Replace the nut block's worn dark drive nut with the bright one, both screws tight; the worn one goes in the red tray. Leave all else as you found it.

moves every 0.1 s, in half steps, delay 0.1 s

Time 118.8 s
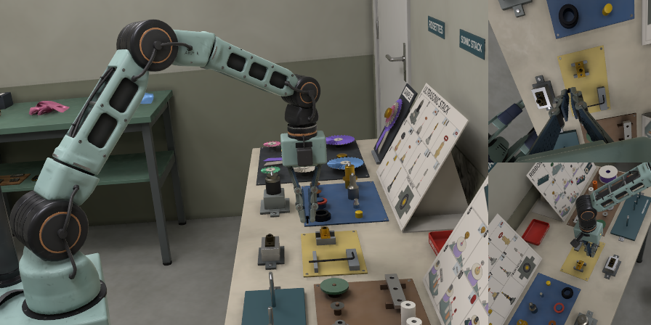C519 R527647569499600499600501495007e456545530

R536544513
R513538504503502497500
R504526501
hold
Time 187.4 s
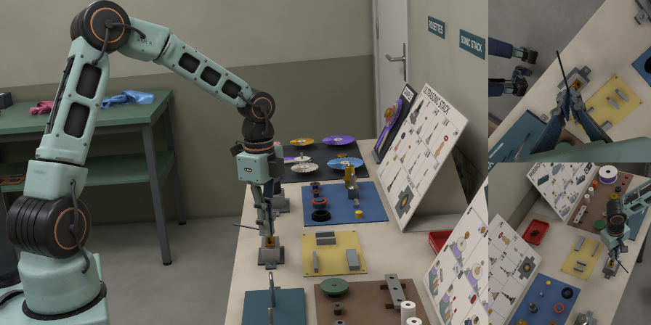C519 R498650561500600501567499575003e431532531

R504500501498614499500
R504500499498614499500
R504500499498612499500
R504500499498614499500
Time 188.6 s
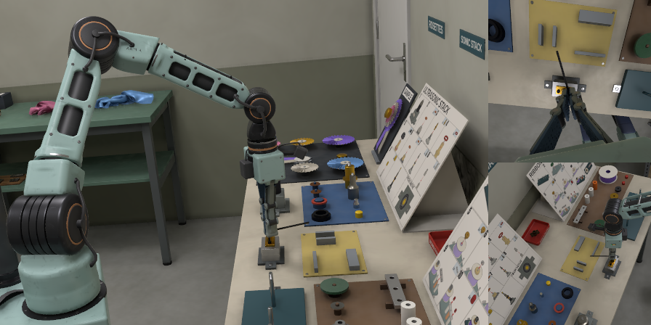C519 R500650561501600500530500405003e422541549

R500498500500494500500
R500496500500490500500
R500492500500486500500
R500490500500480500500
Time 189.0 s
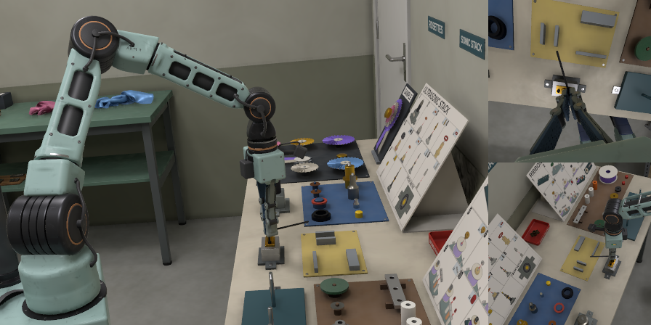C519 R500650561501600500535500406003e422541549

R498492501500454500500
R498498501500422500500
R497500503502400501500
R497500503502390501500
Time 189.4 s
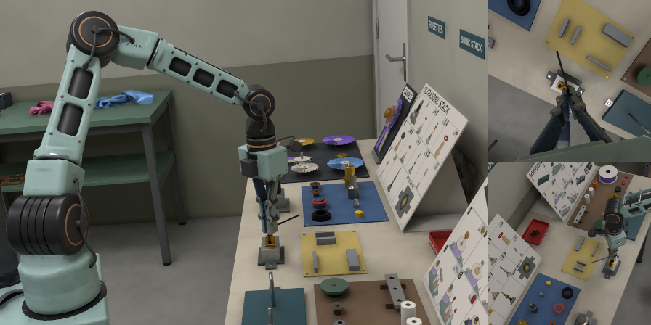C519 R500649561501600501579500438003e424537543

R496498501500386500500
R496498501500382500500
R496500499500384500500
R496500499500386500500e511490476
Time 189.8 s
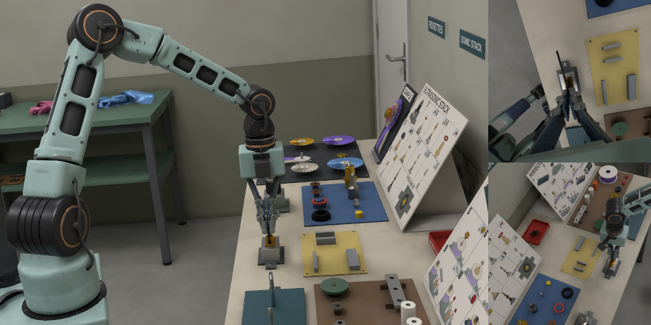C519 R499648562501600501600499510003e427534538

R496500499500384500500
R497500497500384500500
R497500495499382502500
R497500495501384502500
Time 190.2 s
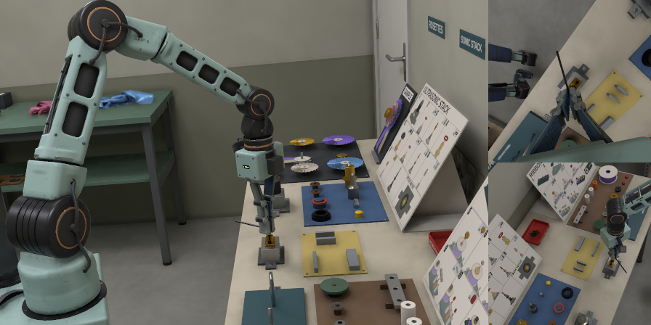C519 R498649561501600500556499583003e430532532

R499500496502384501500
R499500496500384500500
R501500496500382500500
R503500497500384500500
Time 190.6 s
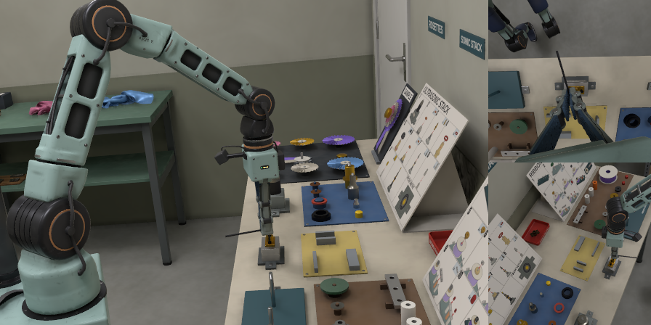C519 R498649560501600500472500596003e433530526

R503500497500382500500
R503500497500382500500e510498486
R504500499500384500500
R504500499500384500500
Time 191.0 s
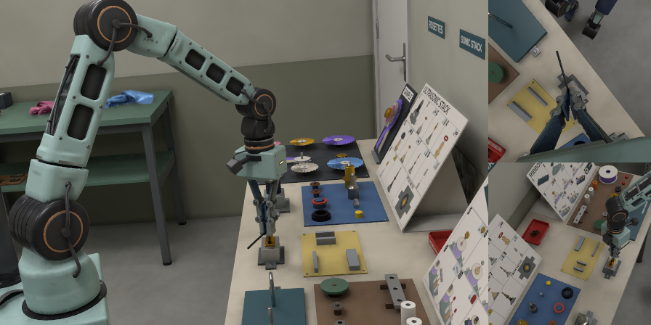C519 R499649559501600500408501539003e436530522

R504500499500384500500
R504498501500384500500
R503500503500384500500
R503500503500384500500
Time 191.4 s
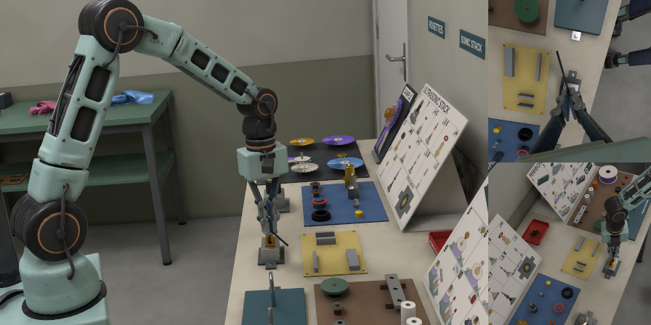C519 R500649560501600500411501454003e439530518

R503500503500382500500
R501500502500382500500
R501500504500386500500e512502487
R501500504502388501500
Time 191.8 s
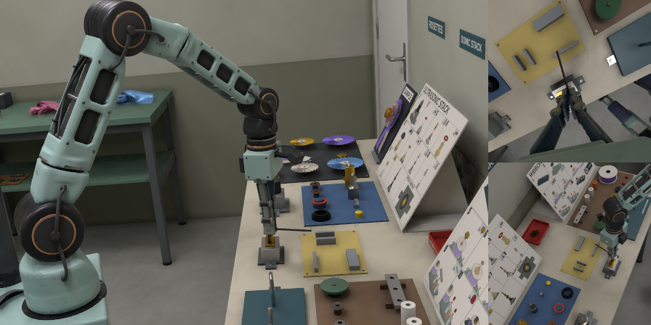C519 R500649560501600500479500402003e443530514

R499502504500406500500
R499502502500434500500
R499502502500466500500
R502500501500488500500
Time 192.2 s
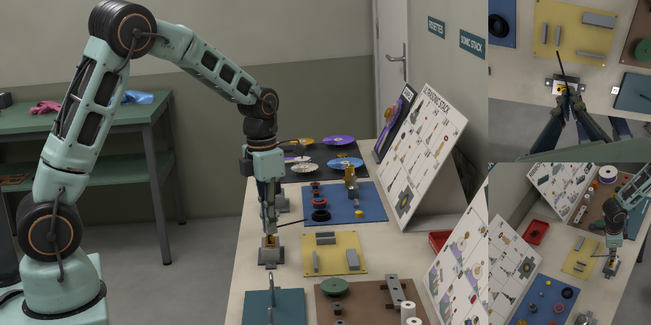C519 R500649561501600500540500408003e446531511

R500500500
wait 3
R500502500
R500506500
R500508500500504500500
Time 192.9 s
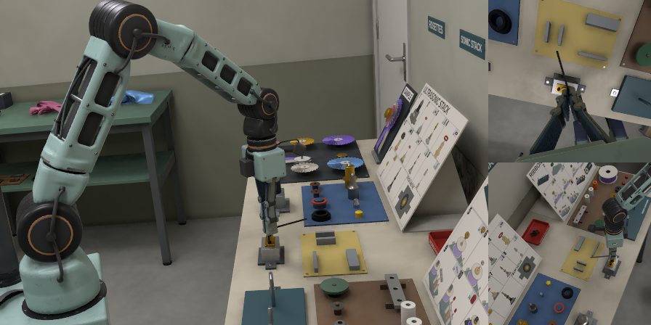C519 R500649561501600500541500409003e446531511

R500506500500526500500
R501504498500554500500
R499500496500584500500
R499500496500602500500
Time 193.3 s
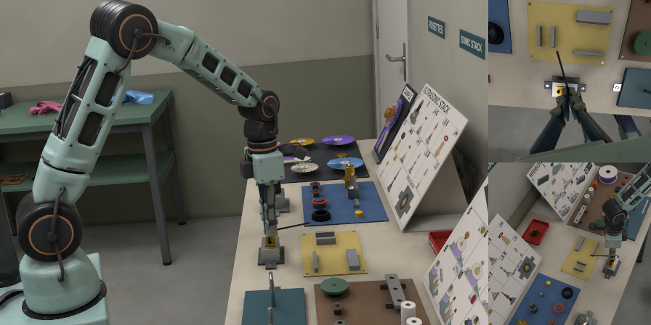C519 R500651561501600501521500402003e445531512

R499500496500610500500
R499500496498612501500
R497500497498614501500e482500526
R497500497498612499500
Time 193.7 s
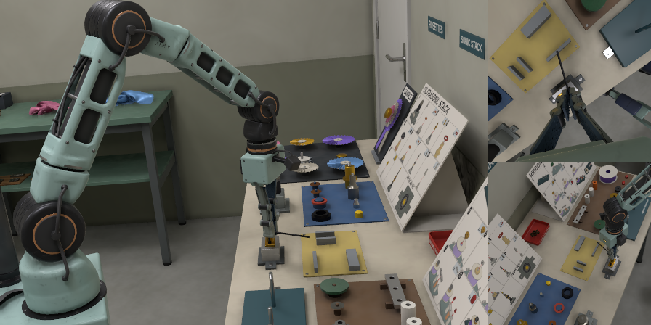C519 R500651560500600500435500424003e441530517

R496500499499612498500
R496500499500612500500
R496500499500614500500
R496500501500614500500
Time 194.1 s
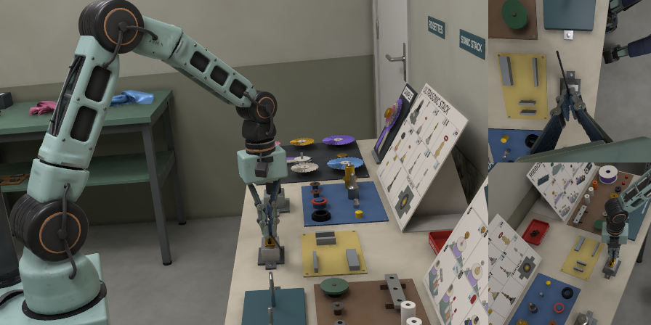C519 R499651559501600500401501487003e439530520

R498500501500612500500
R498500501500612500500
R498500501500614500500e484502524
R499500504500614500500
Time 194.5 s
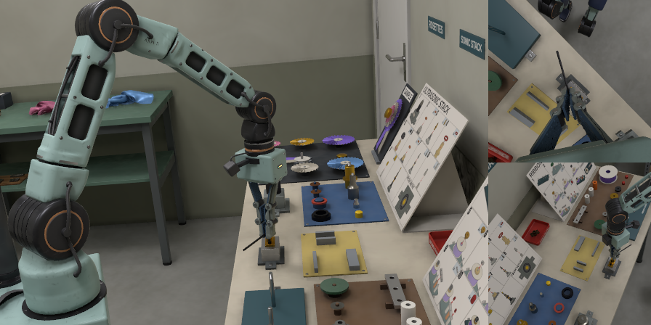C519 R498650560500600500425500566003e436530523

R499500504500612500500
R500500500500494500500
hold
R501500498
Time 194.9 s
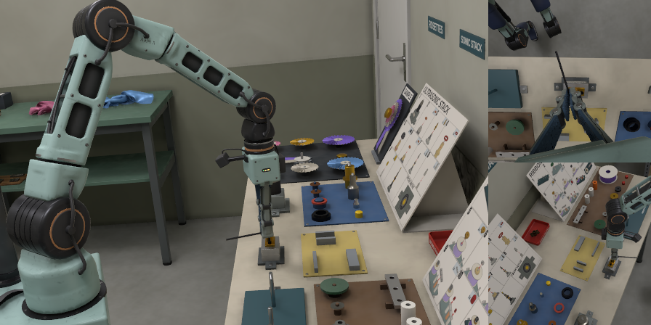C519 R498650560500600500466500594003e434531527

hold
hold
R500500500500506500500
R500498500501508498500
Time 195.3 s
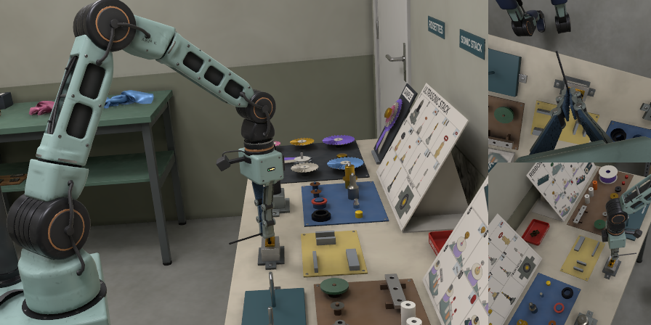C519 R498650560500600500456500590003e434531526

R500496500
R500492500500502500500
R500488500
R500484500500496500500
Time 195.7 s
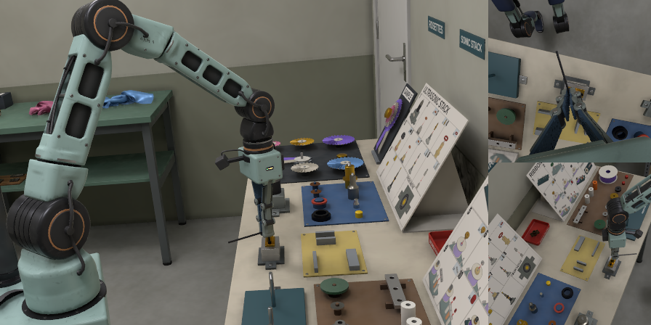C519 R498650560501600500460500592003e434530525

R501486498500468500500
R502490499500438500500
R502494499500412500500
R502498501500394500500
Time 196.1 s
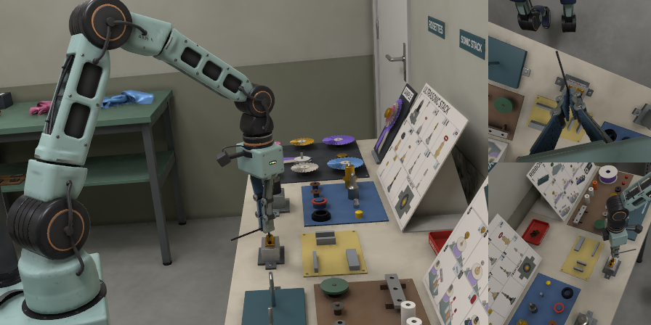C519 R498647560501600500440500580003e434529523

R504500507500388500500
R506500514500386500500
R506500521500388500500e516506501
R505500525500388500500
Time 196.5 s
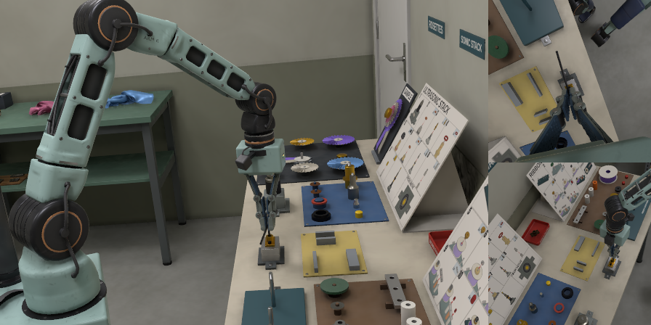C519 R499647562501600500400501501003e438530520

R505500525500386500500
R506502521500388500500
R504504514502386501500
R502506509502390501500
